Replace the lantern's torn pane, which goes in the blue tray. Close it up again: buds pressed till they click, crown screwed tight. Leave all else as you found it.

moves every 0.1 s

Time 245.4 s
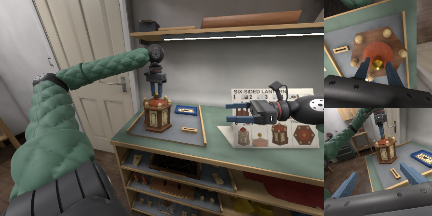C526 R561549345413526542544500590110e674565219 L488551397500600500423500564042e369528368

hold
hold
L500491498
L500483498
L500478498
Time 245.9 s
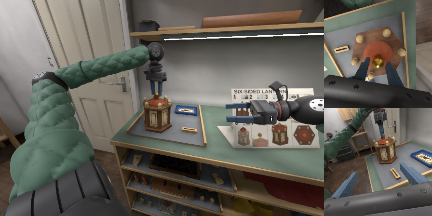C526 R561549345413526542544500590110e674565219 L488548397500600500423500564042e370525367

L499478496500499500500
L497475488500494500500
L494473477500488500540
L492475466501485500540
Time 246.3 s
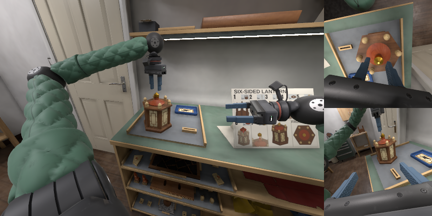C526 R561549345413526542544500590110e674565219 L487538393500600500418500557048e369521365

L490480458500485500540
L489484455500486500540
L489487455500486500500
L490489458499487500500e491493489
